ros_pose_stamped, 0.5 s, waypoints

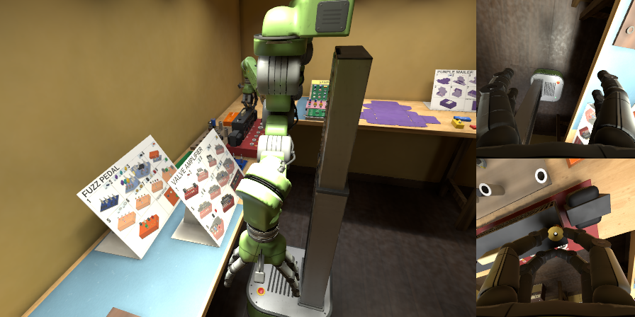R 367 -574 187, -3 1 -100, -35 -94 0, 17, tips 18 -16 146, 18 17 146, -18 6 142, -18 -5 142. L 45 573 204, 0 0 -100, 99 12 0, 126, tips 18 74 147, 18 -74 147, -18 -74 147, -18 74 147. Base. Camera -24 904 722, 27 -81 -51, -96 -29 -4
right_pose: {position: {x: 0.3668, y: -0.5743, z: 0.1865}, orientation: {x: -0.984, y: 0.179, z: 0.017, w: 0.003}}
right_gripper: {position: 0.0173}
right_thumb: {thumb_x: 0.0184, thumb_y: -0.0162, thumb_z: 0.1458}
right_index: {index_x: 0.0184, index_y: 0.0171, index_z: 0.1458}
right_middle: {middle_x: -0.0184, middle_y: 0.0064, middle_z: 0.1425}
right_ring: {ring_x: -0.0184, ring_y: -0.0047, ring_z: 0.1423}
left_pose: {position: {x: 0.0450, y: 0.5728, z: 0.2041}, orientation: {x: -0.665, y: -0.747, z: -0.001, w: 0.000}}
left_gripper: {position: 0.1261}
left_thumb: {thumb_x: 0.0184, thumb_y: 0.0740, thumb_z: 0.1466}
left_index: {index_x: 0.0184, index_y: -0.0741, index_z: 0.1465}
left_middle: {middle_x: -0.0184, middle_y: -0.0741, middle_z: 0.1465}
left_ring: {ring_x: -0.0184, ring_y: 0.0741, ring_z: 0.1465}
base: {forward: 0.0000, left: 0.0000, turn_left: 0.000}

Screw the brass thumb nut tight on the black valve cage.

right_pose: {position: {x: 0.3661, y: -0.5827, z: 0.1866}, orientation: {x: -0.999, y: -0.046, z: 0.018, w: -0.001}}
right_gripper: {position: 0.0235}
right_thumb: {thumb_x: 0.0184, thumb_y: -0.0196, thumb_z: 0.1463}
right_index: {index_x: 0.0184, index_y: 0.0208, index_z: 0.1463}
right_middle: {middle_x: -0.0184, middle_y: 0.0101, middle_z: 0.1430}
right_ring: {ring_x: -0.0184, ring_y: -0.0087, ring_z: 0.1429}
left_pose: {position: {x: 0.0447, y: 0.5729, z: 0.2040}, orientation: {x: -0.665, y: -0.747, z: -0.001, w: 0.000}}
